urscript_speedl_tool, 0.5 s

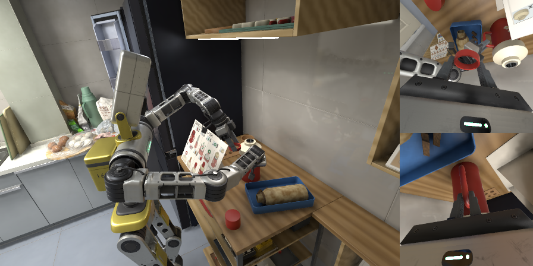R 193 668 862, 6 79 61, -99 -1 10, 14. L 103 489 797, 43 90 -12, 27 0 96, 54. Base. Camera 1630, -5 46 89, 99 12 0

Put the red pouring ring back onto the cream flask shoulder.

speedl(in_tool([0.000, 0.000, 0.000, 0.00, 0.00, 0.00]), a=5) # right
rq_move(253) # right
speedl(in_tool([-0.080, 0.207, -0.004, -0.38, 0.00, -0.76]), a=5) # left
rq_move(153) # left
set_base([0.000, 0.000, 0.000])
